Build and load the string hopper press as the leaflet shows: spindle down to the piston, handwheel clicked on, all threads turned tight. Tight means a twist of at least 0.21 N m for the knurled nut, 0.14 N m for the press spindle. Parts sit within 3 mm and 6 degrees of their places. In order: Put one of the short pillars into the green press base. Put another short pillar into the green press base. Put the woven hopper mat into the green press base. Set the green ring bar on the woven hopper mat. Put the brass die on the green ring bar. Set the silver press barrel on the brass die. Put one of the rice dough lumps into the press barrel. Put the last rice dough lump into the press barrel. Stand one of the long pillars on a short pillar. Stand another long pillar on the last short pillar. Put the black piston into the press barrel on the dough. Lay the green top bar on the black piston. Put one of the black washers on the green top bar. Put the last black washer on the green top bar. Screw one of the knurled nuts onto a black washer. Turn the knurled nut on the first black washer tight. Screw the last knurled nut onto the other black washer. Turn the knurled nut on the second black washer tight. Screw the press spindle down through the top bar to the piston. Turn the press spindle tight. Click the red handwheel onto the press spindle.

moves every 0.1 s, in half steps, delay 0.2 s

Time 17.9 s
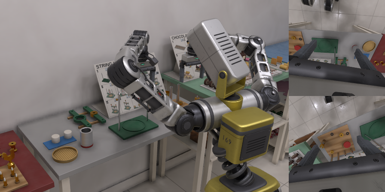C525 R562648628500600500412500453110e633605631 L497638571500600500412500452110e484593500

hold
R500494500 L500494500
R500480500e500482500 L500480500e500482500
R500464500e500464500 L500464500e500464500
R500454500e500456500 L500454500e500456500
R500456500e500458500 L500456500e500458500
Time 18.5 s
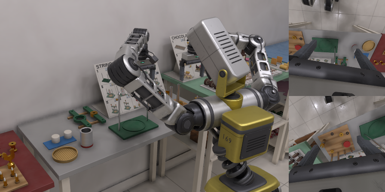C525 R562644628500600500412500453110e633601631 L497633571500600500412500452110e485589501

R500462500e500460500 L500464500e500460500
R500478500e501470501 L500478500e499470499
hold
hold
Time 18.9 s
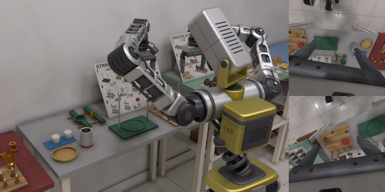C525 R562636628500600500412500452110e633592631 L497626571500600500412500452110e485581500

hold
hold
hold
hold
L497498497
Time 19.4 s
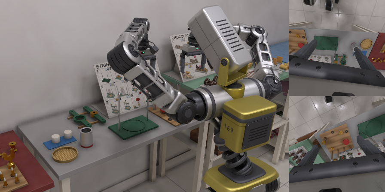C525 R562636628500600500412500453110e633592631 L497626571500600500412500452110e484581500

L493496496501502499500
L489496492503504500500e500506486
L483496489504504499500e501506479
L479494485504506499500e500508475
L476492482507508499500e498512470
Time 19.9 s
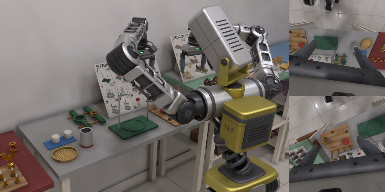C525 R562636628500600500412500453110e633592631 L496625570500600501411501454110e484581499

L473492479508508497500e498516465
L470492473508510497500e498520462
L467494470508514497500e497526460
L467496468510516496500e496530459
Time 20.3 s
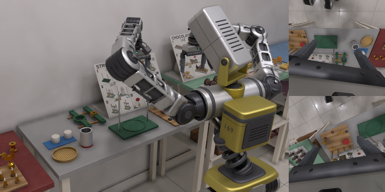C525 R562636628500600500412500453110e633592631 L491623566502600506409505458110e484584492

L467498468511518494500e496534459
L467502468513520496500e494538460
L469506469514524494500e493544462
L472510469514528494500e491550463
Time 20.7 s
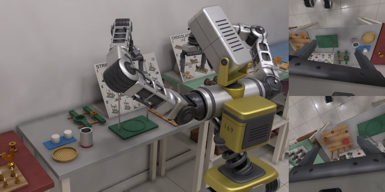C525 R562636628500600500412500453110e633592631 L484622559507599514405511470110e483591483

L474516472516532496500e489554469
L477520477518536496500e487556473
L482522482518538496500e484558482
L486524489518542496500e482560490
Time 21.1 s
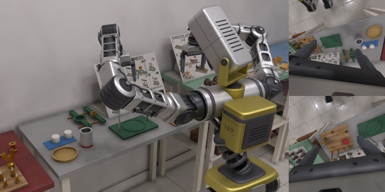C525 R562636628500600500412500453110e633592631 L477625553515596523402517492110e481602475

L490526496518546499500e479558501
L494528503521550501500e479558507
L500528511523554503500e476556516
L504524518521556504500e473550524
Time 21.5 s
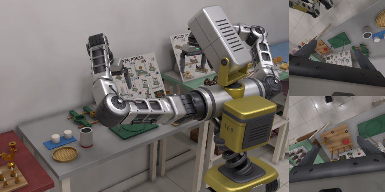C525 R562636628500600500412500453110e633592631 L474630550526592530405519526110e477615473

L509522525520558506500e472542534
L513520530521562507500e470536538
L516516532523562511500e473530547
L516510535523562514500e475524551
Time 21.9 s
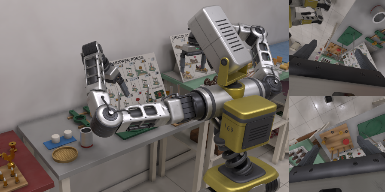C525 R562636628500600500412500453110e633592631 L475635554537587532424509565110e471626478

Re500500500 L519506538521564515500e476512555
L517504540518564518500e480502557
L519500541520570523500e482492561
Re500496500 L517496542517566523500e483482557
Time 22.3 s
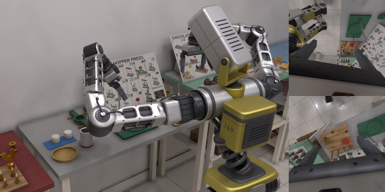C525 R562636628500600500412500453110e633592631 L478638561543586527460492591110e466631488

L513496535514560523500e490476550
L510492532513558524500e493470547
L509490531510554524500e496466544
L506488528507552524500e499464541
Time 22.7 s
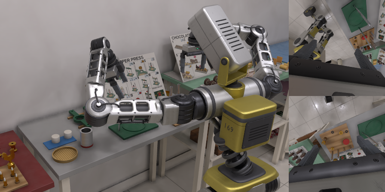C525 R562636628500600500412500453110e633592631 L482638570539590517512477597110e462628500

L503488525507548524500e502462535
L501486521504544524500e504460530
L500486517503540523500e507460524
L499484513501536521500e509462520
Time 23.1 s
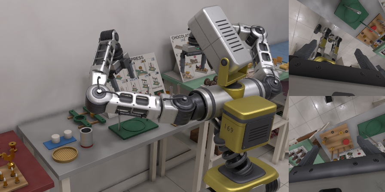C525 R562636628500600500412500453110e633592631 L483635576526596508556478580110e462618511

L496484510500532520500e510464518
L494484509499528518500e510466516
L496486507497524517500e510468513
L497488506497520514500e509474508
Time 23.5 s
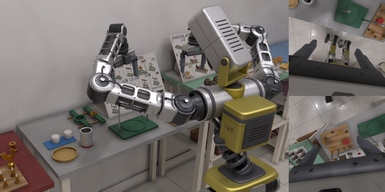C525 R562636628500600500412500453110e633592631 L482632579513599504576487564110e464612514

L496490504499516510500e509478506
L496490501499512507500e507482504
L497492500499508507500e506488503
L499496501499504504500e503492503
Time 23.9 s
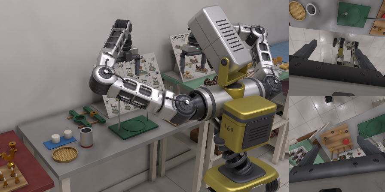C525 R562636628500600500412500453110e633592631 L482629580503600501586497551110e466606516

hold
hold
hold
hold
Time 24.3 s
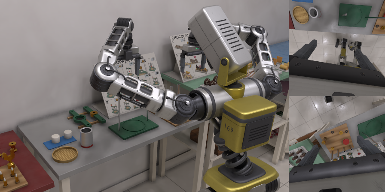C525 R562636628500600500412500453110e633592631 L481628580500600500588500548110e466604517

B500500502
B502500511
B505500525
R497500500 L499500499 B508500540
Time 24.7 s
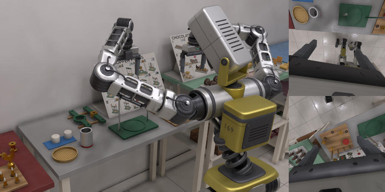C525 R561636628500600500413500451110e632592632 L481628579500600500587500549110e467604516

L497500497 B511501552
B513501562
R499500498 B514501568
R499500498 B514501572
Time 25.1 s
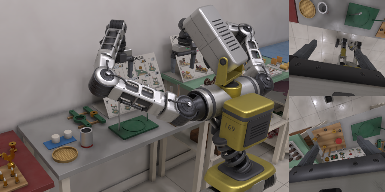C525 R547636626500600500419500441110e620592638 L473628568500600500581500559110e467604506

B514501573
B513501570
B512501564
B511500555
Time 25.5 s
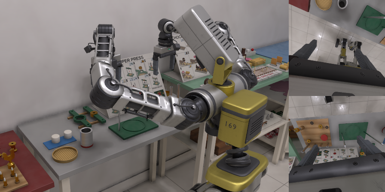C525 R524636620500600500434500425110e593592647 L464628547500600500566500575110e472604485

B509500543
R501500502 B506500530
B503500516
R502500501 L501500502 B506500504
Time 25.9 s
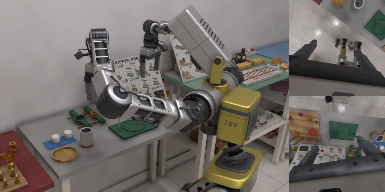C525 R508636612500600500446500416110e571592650 L461628531500600500554500584110e479604470

B518500499
B533500499
B544500500
B546500500
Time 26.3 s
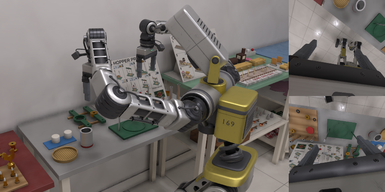C525 R504636614500600500447500415110e565592651 L457628532500600500552500585110e477604469

B539500500
B525500500
B509500497
B502500486
